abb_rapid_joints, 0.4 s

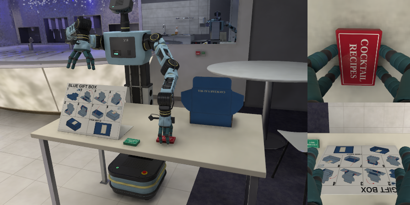R joints 103 5 -84 60 82 -92 145, 596 1 398, 31 0 -95, 0 -100 0, 112, tips 19 -66 131, 19 66 131, -19 66 131, -19 -66 131. L joints 48 37 -48 38 59 -73 -2, 540 445 15, 0 0 -100, -100 -9 0, 52, tips 19 34 131, 19 -34 131, -19 -35 131, -19 34 131. Torso joints 769. Base. Camera 1656 822 612, -88 -35 -32, -35 93 -4
T_ROB_R: MoveAbsJ [102.5,5.1,-83.7,60.4,82.1,-92.2,144.8], vmax, fine, tool0;
T_ROB_R: g_MoveTo 111.7;
T_ROB_R: Set_thumb [18.6,-66.0,131.4];
T_ROB_R: Set_index [18.6,66.0,131.3];
T_ROB_R: Set_middle [-18.6,66.1,131.3];
T_ROB_R: Set_ring [-18.6,-66.0,131.3];
T_ROB_L: MoveAbsJ [48.5,37.5,-48.0,38.3,59.5,-73.1,-1.5], vmax, fine, tool0;
T_ROB_L: g_MoveTo 52.1;
T_ROB_L: Set_thumb [18.5,33.8,130.7];
T_ROB_L: Set_index [18.6,-34.5,131.1];
T_ROB_L: Set_middle [-18.6,-34.8,131.3];
T_ROB_L: Set_ring [-18.6,33.6,131.2];
Set_torso [768.5];
Set_base [0.0,0.0,0.0];

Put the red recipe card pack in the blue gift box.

T_ROB_R: MoveAbsJ [102.5,5.2,-83.6,60.7,82.1,-92.3,144.9], vmax, fine, tool0;
T_ROB_R: g_MoveTo 111.3;
T_ROB_R: Set_thumb [18.6,-65.5,131.5];
T_ROB_R: Set_index [18.6,65.5,131.1];
T_ROB_R: Set_middle [-18.6,65.6,131.1];
T_ROB_R: Set_ring [-18.6,-65.6,131.1];
T_ROB_L: MoveAbsJ [47.8,47.2,-48.3,56.9,62.8,-81.5,6.6], vmax, fine, tool0;
T_ROB_L: g_MoveTo 37.1;
T_ROB_L: Set_thumb [18.5,18.8,127.6];
T_ROB_L: Set_index [18.6,-10.2,125.3];
T_ROB_L: Set_middle [-18.6,-12.0,125.8];
T_ROB_L: Set_ring [-18.6,11.7,126.2];
